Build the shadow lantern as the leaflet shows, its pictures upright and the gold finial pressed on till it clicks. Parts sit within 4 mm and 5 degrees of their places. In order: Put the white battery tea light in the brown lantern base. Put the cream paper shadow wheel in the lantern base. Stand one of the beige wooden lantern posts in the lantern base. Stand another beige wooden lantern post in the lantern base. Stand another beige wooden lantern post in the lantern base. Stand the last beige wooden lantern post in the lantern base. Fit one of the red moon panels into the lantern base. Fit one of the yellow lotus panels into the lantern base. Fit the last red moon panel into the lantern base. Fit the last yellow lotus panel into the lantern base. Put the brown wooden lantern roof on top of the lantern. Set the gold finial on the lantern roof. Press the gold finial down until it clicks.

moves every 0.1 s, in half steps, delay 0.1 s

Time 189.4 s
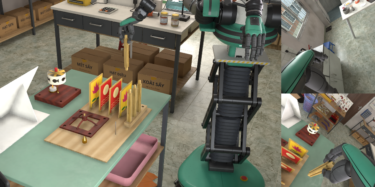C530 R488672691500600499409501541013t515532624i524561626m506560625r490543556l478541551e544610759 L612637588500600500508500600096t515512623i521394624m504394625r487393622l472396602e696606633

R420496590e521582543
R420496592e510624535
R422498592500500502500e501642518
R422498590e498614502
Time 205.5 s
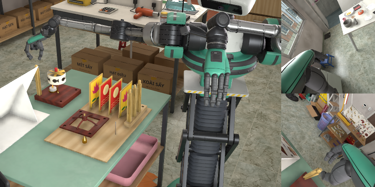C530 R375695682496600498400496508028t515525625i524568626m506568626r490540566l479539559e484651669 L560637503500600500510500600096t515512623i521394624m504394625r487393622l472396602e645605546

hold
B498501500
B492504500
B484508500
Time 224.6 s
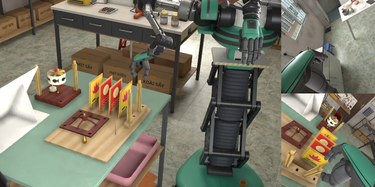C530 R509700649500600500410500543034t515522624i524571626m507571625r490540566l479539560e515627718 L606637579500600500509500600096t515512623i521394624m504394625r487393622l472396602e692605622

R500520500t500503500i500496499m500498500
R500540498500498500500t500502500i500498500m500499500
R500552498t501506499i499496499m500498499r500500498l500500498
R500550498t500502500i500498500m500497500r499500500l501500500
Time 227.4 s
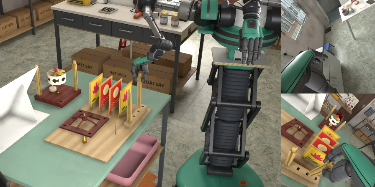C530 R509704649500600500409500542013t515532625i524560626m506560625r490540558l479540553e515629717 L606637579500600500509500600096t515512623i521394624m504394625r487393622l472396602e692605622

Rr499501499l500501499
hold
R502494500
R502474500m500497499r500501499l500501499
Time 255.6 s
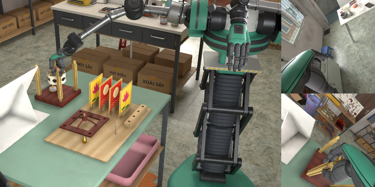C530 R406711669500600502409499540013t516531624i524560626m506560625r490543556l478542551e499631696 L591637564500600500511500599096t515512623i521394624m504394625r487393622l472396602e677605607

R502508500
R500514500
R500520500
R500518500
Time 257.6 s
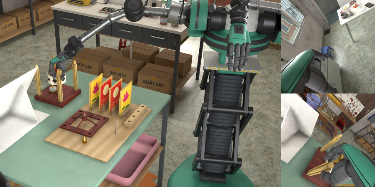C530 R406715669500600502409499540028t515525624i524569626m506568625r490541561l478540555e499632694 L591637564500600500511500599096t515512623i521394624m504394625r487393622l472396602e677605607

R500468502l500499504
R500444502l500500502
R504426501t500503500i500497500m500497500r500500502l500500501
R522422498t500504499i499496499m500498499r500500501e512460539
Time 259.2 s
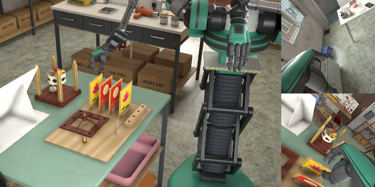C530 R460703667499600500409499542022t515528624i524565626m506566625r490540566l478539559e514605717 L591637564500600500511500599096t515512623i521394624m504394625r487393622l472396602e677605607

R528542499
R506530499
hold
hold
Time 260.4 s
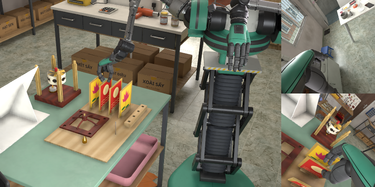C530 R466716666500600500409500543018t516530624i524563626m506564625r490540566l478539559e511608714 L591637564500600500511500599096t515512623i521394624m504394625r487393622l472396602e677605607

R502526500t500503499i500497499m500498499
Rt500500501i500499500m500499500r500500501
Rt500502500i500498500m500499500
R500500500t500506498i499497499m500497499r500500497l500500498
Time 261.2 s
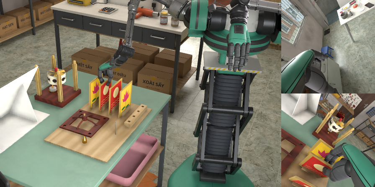C530 R467721665500600500409500542004t515537624i524556625m506557625r490540566l479539560e508611711 L591637564500600500511500599096t515512623i521394624m504394625r487393622l472396602e677605607

Rt500503500i500495500m500496500
Rt500500501i500497500m500495500
Rt500501500i500499500m501500500
Rt500506498i499498499m500499499r500500498l500500498
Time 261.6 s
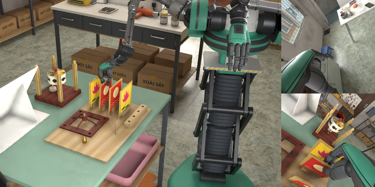C530 R467721665500600500409500542002t515537625i524553626m506554626r490540566l479539560e508611711 L591637564500600500511500599096t515512623i521394624m504394625r487393622l472396602e677605607

Rt501510497r500500497
Ri499495498m499497498l501500497
Rm500496498r500500497
Rr500500497l501500497
R500496500r500500497
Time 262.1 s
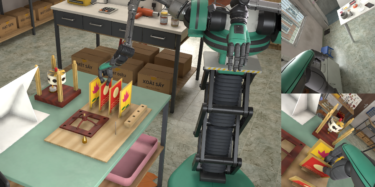C530 R467721665500600500409500542000t515539624i524554626m506554625r490540563l479539557e508611711 L591637564500600500511500599096t515512623i521394624m504394625r487393622l472396602e677605607

R500490500
R500476500m499497499r500500497l500500498e509494515
R502458500
R502452500
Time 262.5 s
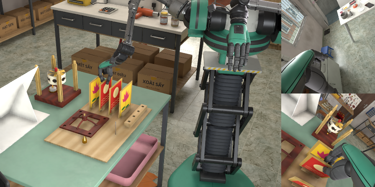C530 R467718665500600500409500542000t515539624i524554626m506554625r490540560l479540554e509611713 L591637564500600500511500599096t515512623i521394624m504394625r487393622l472396602e677605607

R502458502r500501499l500501499
R500472500
hold
R500498500r499501499l500501499
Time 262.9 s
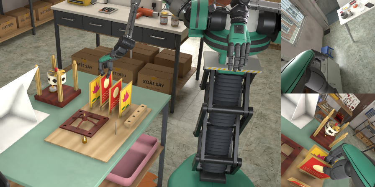C530 R467710665500600500409500542000t515539624i524553626m506554625r490541558l479540553e513607716 L591637564500600500511500599096t515512623i521394624m504394625r487393622l472396602e677605607

hold
hold
hold
R500474500
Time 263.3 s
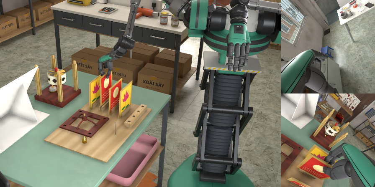C530 R467710665500600500409500542000t515539624i524553626m506554625r490541557l478541552e513607716 L591637564500600500511500599096t515512623i521394624m504394625r487393622l472396602e677605607

R500446500
R500414500
R498396502
R491386506
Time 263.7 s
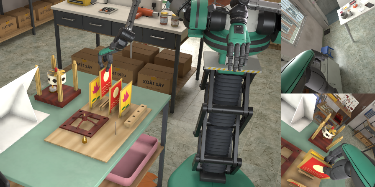C530 R467698665500600499410500543000t515539624i524553626m506554625r490541557l478541552e517603719 L591637564500600500511500599096t515512623i521394624m504394625r487393622l472396602e677605607

R481388509
R460396515502502500500e526500532
R440406520e504536538
R421426527500502500500e488548528
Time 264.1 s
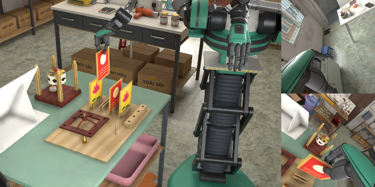C530 R461676668500600500410500543000t515539624i524553626m506554625r490541557l478541552e525598726 L591637564500600500511500599096t515512623i521394624m504394625r487393622l472396602e677605607

R408448533e483532507
R399468537
R395478538502502502500
R393486538
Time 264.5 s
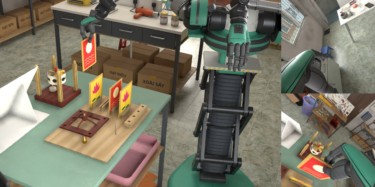C530 R442666675501600500410501544000t515539624i524553626m506554625r490541557l478541552e522605728 L591637565500600500511500599096t515512623i521394624m504394625r487393622l472396602e677605607

R393492538500502502500
R393498540500502502500
R399504537
R431522523501502504500
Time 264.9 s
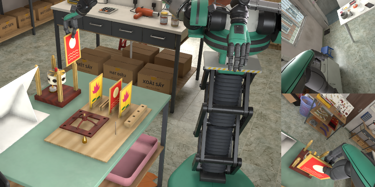C530 R421665683501600500411501545000t515539624i524553626m506554625r490541557l478541552e514610722 L591637564500600500511500599096t515512623i521394624m504394625r487393622l472396602e677605607

R467536511
R492528503
hold
hold
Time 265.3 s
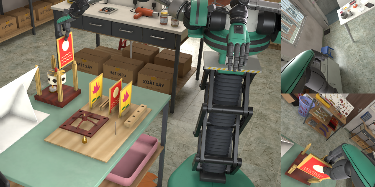C530 R414670685500600500411500546000t515539624i524553626m506554625r490541557l478541552e510614718 L591637564500600500511500599096t515512623i521394624m504394625r487393622l472396602e677605607

hold
R498504498502500502500
R497510496
R499524496502502502500
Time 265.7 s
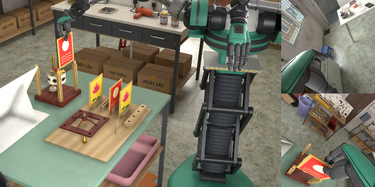C530 R414670685499600501411499546000t515539624i524553626m506554625r490541557l478541552e510614718 L591637564500600500511500599096t515512623i521394624m504394625r487393622l472396602e677605607

R500536500
R500534502
R500522500
hold
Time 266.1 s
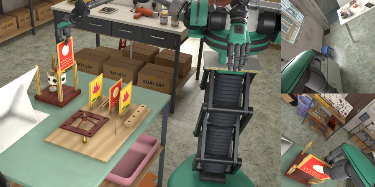C530 R414677685499600502411498546000t515539624i524553626m506554625r490541557l478541552e509615717 L591637564500600500511500599096t515512623i521394624m504394625r487393622l472396602e677605607

hold
R502500500
hold
hold
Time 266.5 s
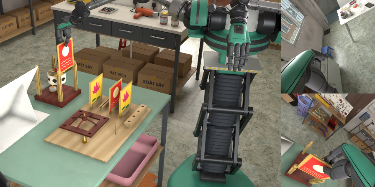C530 R414677685498600502411498546000t515539624i524553625m506554625r490541557l478541552e509615717 L591637564500600500511500599096t515512623i521394624m504394625r487393622l472396602e677605607

hold
hold
R500518500
R498540500
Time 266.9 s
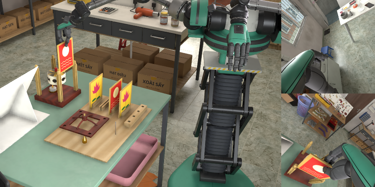C530 R414678685498600502411498546000t515539624i524553625m506554625r490541557l478541552e509615717 L591637564500600500511500599096t515512623i521394624m504394625r487393622l472396602e677605607

R498568500
R498588500
R500600498
R500600500
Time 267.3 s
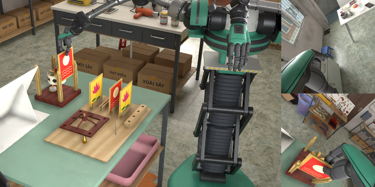C530 R414693685499600502411498546000t515539624i524553625m506554625r490541557l478541552e507618715 L591637564500600500511500599096t515512623i521394624m504394625r487393622l472396602e677605607

R500598500
R502594500
R502574500
R502546500
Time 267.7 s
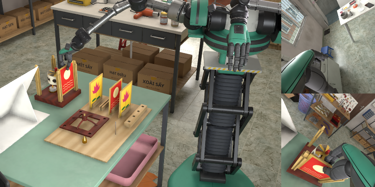C530 R414712685499600502411498546000t515539624i524553625m506554625r490541557l478541552e504624710 L591637564500600500511500599096t515512623i521394624m504394625r487393622l472396602e677605607

R500520500
hold
hold
hold
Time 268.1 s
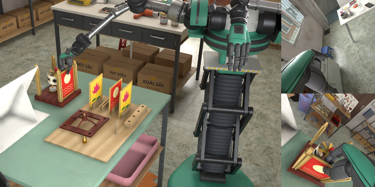C530 R414716685498600502411498546000t515539624i524553625m506554625r490541557l478541552e503626707 L591637564500600500511500599096t515512623i521394624m504394625r487393622l472396602e677605607

Rt502506498i499497499r500501500
Rt501502500i500499500m500499500
Rt500499500i500501500m500501500r500499500
Rt500499500i500501500m500502500r500499500
Rt500498500i500502500m500502500
Rt500498500i500503500m500503500
Rt500495500i500507500m500505500r500500501l500500501
Rm500505500r500499504l501498503
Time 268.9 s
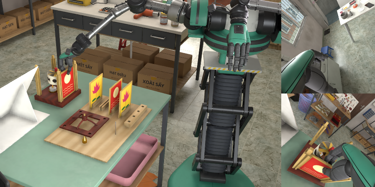C530 R414717685498600502411498546006t515536625i524556626m506558625r490541557l478541552e503626707 L591637564500600500511500599096t515512623i521394624m504394625r487393622l472396602e677605607

hold
Rl500499503
R500496500r500500502
R500482500r500500502l500500502
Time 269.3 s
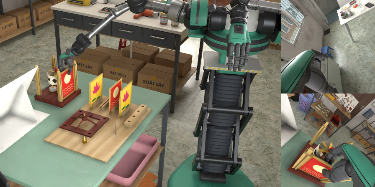C530 R414717685498600502411498546014t515532625i524562626m506562625r490540561l478540555e503626707 L591637564500600500511500599096t515512623i521394624m504394625r487393622l472396602e677605607

R500462502t500498500i500501500m500502500r500500502
R502432502t500496500i500503500m500504500r500500502l501500502
R510416498502500498500r500500502
R544432483505500495500r500500502l500500502
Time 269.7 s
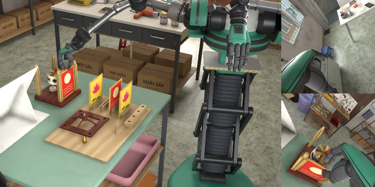C530 R414707685498600502411498546019t515530625i524564626m506564625r490540564l479539558e504624710 L591637564500600500511500599096t515512623i521394624m504394625r487393622l472396602e677605607

R582466466511498494500r500500502
R604492457515498493500
R608504454515498491500
R610508454514500490500e507488505
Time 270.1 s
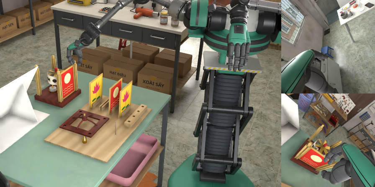C530 R430700678502600510411497545022t515528625i524565626m506566626r490540566l478539559e508616715 L591637564500600500511500599096t515512623i521394624m504394625r487393622l472396602e677605607

R610508456514500490500e502496500
R610506454514498490500
R610508456514498490500
R610508454514498490500
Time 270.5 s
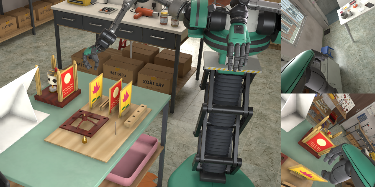C530 R452701669507598520410498544022t515528625i524565626m506566626r490540566l478539559e509614715 L591637564500600500511500599096t515512623i521394624m504394625r487393622l472396602e677605607

R610508454514500490500
R610508454514500490500
R610510456515498491500
R608514456515498491500
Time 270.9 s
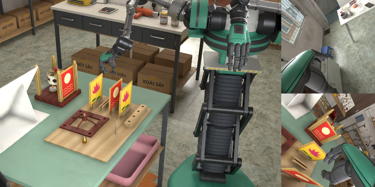C530 R474702660513595529410499543022t515528625i524565626m506566626r490540566l478539559e506616710 L591637564500600500511500599096t515512623i521394624m504394625r487393622l472396602e677605607

R601520459514500490500
R568532473509500492500
R534542486
R510530496
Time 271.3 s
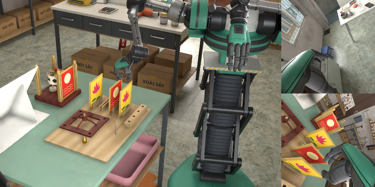C530 R491707654517592537409499543022t515528625i524565626m506566626r490540566l478539559e502623702 L591637564500600500511500599096t515512623i521394624m504394625r487393622l472396602e677605607

R502512500
hold
hold
R504516497
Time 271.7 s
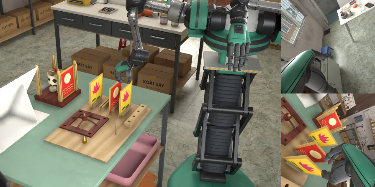C530 R491710653517592536410500543022t515528625i524565626m506566626r490540566l478539559e501625700 L591637564500600500511500599096t515512623i521394624m504394625r487393622l472396602e677605607

R506534497t500504500i500496500m500497500
R506544497502500500500t500504499i500497499m500498499l501500500
R504542497t501508498i499495499m500496499r500501498l501500498
R502536500t500501500i500499500m500499500r500501500l501500500
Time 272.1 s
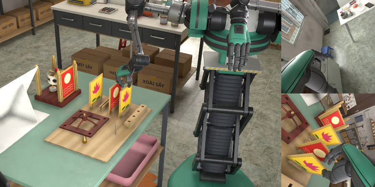C530 R492716653517591537410500543016t515532624i524562625m506564625r490540566l479539559e500627697 L591637564500600500511500599096t515512623i521394624m504394625r487393622l472396602e677605607

R502528500t500503500i500498500m500498500r500500499
R500514500t500504499i500497499m500498499r500500497l500500498
Rt500499500i500499500m500499500r500500501l500500501
Ri500501501
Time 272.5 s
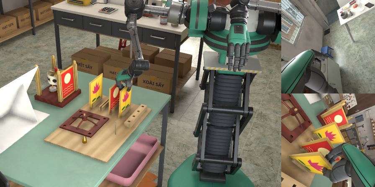C530 R493721653517591537410500543009t515536623i524559625m506561624r490540564l479539558e499630695 L591637564500600500511500599096t515512623i521394624m504394625r487393622l472396602e677605607

Rt499501501i500497501m500497501
Rt500502501i500495500m500496500
Rt500504500i500493499m500495500
Rt500504500i500494500m500495500
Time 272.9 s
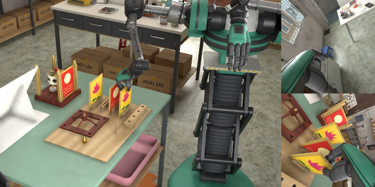C530 R493721653517591537410500543006t515536624i524556626m506558625r490541566l479539560e499630695 L591637564500600500511500599096t515512623i521394624m504394625r487393622l472396602e677605607

Rt500505500i500495500m500496500
Rt500499500i499500500m500495500
Rt500502499i499496499m500499500
Rt501507498i499495498m500499499r500500498l500500499
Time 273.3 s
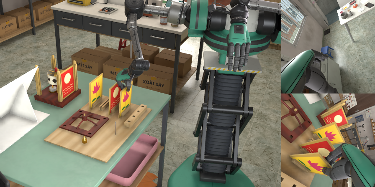C530 R493721653517591537410500543002t515536625i524553626m506553626r490541566l479539560e499630695 L591637564500600500511500599096t515512623i521394624m504394625r487393622l472396602e677605607

Rt501510497i499494498r500500497l500500497
Rm500498498
Rr500500497l501500497
Rm500497499r500500497l501501498
R500496500l501501498
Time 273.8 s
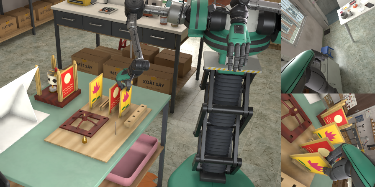C530 R493721653517591537410500543000t515538624i524553626m506553624r490540563l479539557e499630695 L591637564500600500511500599096t515512623i521394624m504394625r487393622l472396602e677605607

R500490500r500500497l500500498
R500476500
R500460502t500508498m500498499r500501497l500500498
R500452502
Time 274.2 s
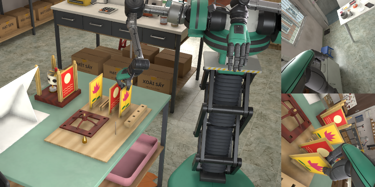C530 R493719653517591537410500543000t515538624i524553626m506553625r490540560l479540554e500629696 L591637564500600500511500599096t515512623i521394624m504394625r487393622l472396602e677605607

R502458502
R500472500r499501499l500501499
hold
R500496500
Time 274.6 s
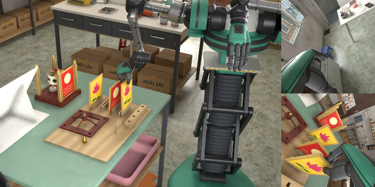C530 R493711653517591537410500543000t515538625i524552626m507554625r490541558l479540553e501626699 L591637564500600500511500599096t515512623i521394624m504394625r487393622l472396602e677605607

hold
hold
R500476500e502498512
R500448500
